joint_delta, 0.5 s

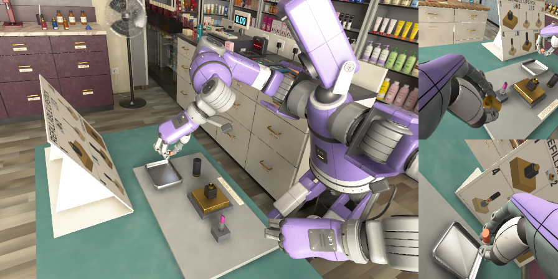R joints 147 29 -105 106 68 -90 67, 565 -115 122, 0 -39 -92, 100 2 0, 6, tips 15 36 123, 23 58 125, 6 58 124, -10 42 56. L joints 137 85 -97 107 134 -56 7, 466 246 143, -24 -66 -71, -94 33 0, 12, tips 15 -32 124, 23 -61 125, 6 -58 124, -10 -43 56. Torso joints 324. Base. Camera 802 490 566, -44 -73 -52, -88 47 8

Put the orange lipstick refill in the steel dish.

R452449425475412464496494t501507498i499496499m500496498r500500500 L500501500501500501500488t503482494i498511496m500507496r500501500 B500500500
